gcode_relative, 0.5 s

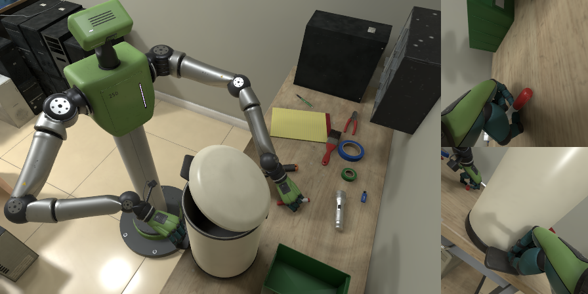R 586 -153 948, 34 15 -93, 85 38 37, 0, tips 14 44 123, 21 53 126, 4 50 125, -12 51 122, -28 53 110. L 780 280 881, 29 46 -84, -85 52 -1, 5, tips 18 -32 106, 18 -60 108, 6 -44 72, -10 -40 64, -21 -39 58. Camera 1016 -365 1966, -47 45 -76, 70 72 -1

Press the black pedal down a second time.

T1 G91 G1 X0.2 Y0.0 Z-4.1
T1 M100 (thumb) -0.9 -0.3 0.3
T1 M100 (middle) 1.0 -1.0 -0.9
T2 G91 G1 X-20.4 Y-20.1 Z60.8 A-1.0 B-0.5 C-0.6 S3.3
T2 M100 (thumb) -0.7 1.7 1.9
T2 M100 (index) -0.7 -2.8 1.6
T2 M100 (middle) 0.1 -0.1 -5.2
T2 M100 (ring) 0.1 -1.0 -3.8
T2 M100 (little) -0.2 -0.2 -3.2
